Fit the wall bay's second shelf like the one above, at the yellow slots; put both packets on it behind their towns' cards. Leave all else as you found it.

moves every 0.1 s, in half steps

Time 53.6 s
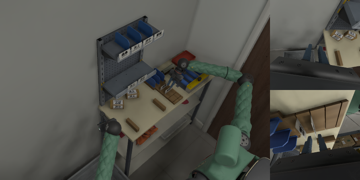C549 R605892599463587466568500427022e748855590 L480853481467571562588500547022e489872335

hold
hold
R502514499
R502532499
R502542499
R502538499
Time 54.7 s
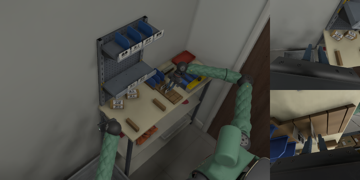C549 R605901598463587466568500427022e749858590 L480853481467571562588500547022e489872335

hold
hold
hold
hold
R502472499
R502444499e488478501
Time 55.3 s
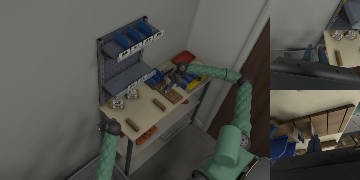C549 R605899598463587466568500427001e749858590 L480853481467571562588500547022e489872335

R500416497
R497398492
R490392480
R482396466
R474396452e460454503
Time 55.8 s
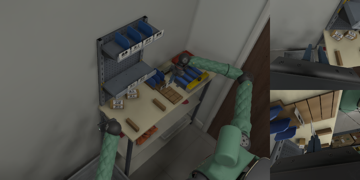C549 R603874595463587466568500427001e745849590 L480853481467571562588500547022e489872335

R469402446
R465404446501500502500
R457408449
R448410457
R436416465
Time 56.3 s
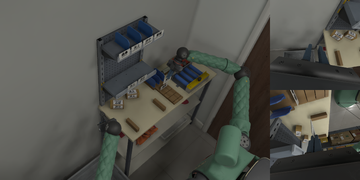C549 R591849582463587466568501427001e733836590 L480853481467571562588500547022e489872335

R422424476e407450499
R412432486
R418450501501500502500
R426462515
R440482527
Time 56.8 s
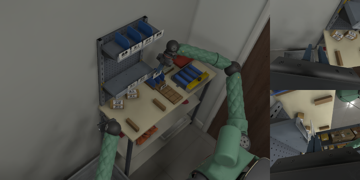C549 R569834580463587467568501427001e710825589 L480853481467571562588500547022e489871335

R457494529
R477498520
R496498508
hold
hold
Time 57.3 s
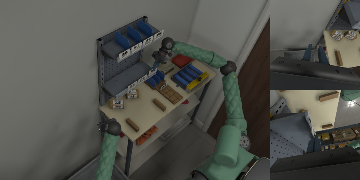C549 R563833584463587467568501427001e704825589 L480853481467571562588500547022e489871335

hold
hold
hold
R506498501
R506498501
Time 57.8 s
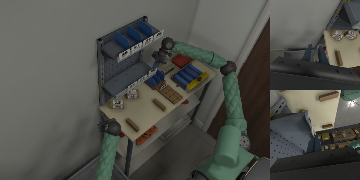C549 R563834584463587467568501427001e704825589 L480853481467571562588500547022e489871335

hold
hold
R496498508
R491498514
R494500512
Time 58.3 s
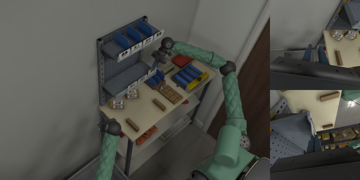C549 R562834586463587467568501427001e702825589 L480853480467571562588500547022e489871335

R501504504
R504514502
R503524500
R504528499
R504528499
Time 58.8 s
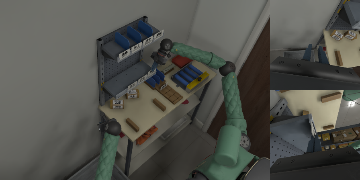C549 R562838587463587467568501427001e703827590 L480853481467571563588500547022e489871335

R504518499
hold
hold
hold
R504498499500500500521
hold
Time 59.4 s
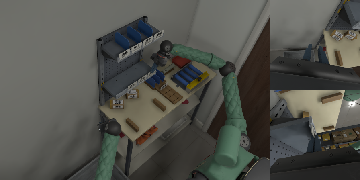C549 R562841586463587467568502427001e704828591 L480853480467571563588500547022e489871335

hold
hold
R502492499
R502470499
R509450496e484480492
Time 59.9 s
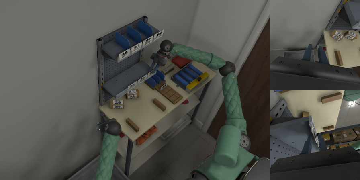C549 R562839587463587467568501427022e703827590 L480853481467571562588500547022e489871335

R537456480e514484495
R566476465e547498500
R588506467497500500500
R588532481
R571558512
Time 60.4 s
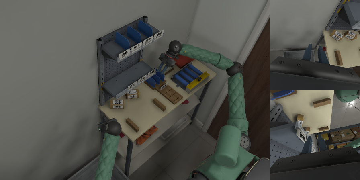C549 R578837580463586466568501427022e719828590 L480852480467570563588500547022e489871335

R551576539
R535582554
R533584560
R533580560e520540507
R533580558e519536506
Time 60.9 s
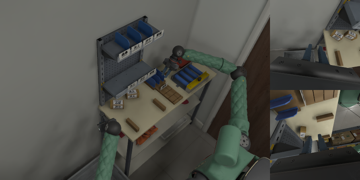C549 R588858593463586465568500427022e730840592 L480853481467571562588500547022e489872335

R532582556
R528584554
R525592546
R521594534
R517586520
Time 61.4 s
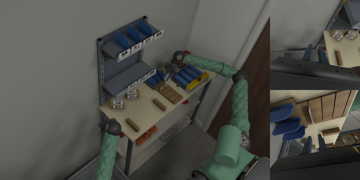C549 R595883606463586465568500427022e737851592 L480853481467571562588500547022e489872335

R512568509
R507534502e492508503
R503508500
hold
hold
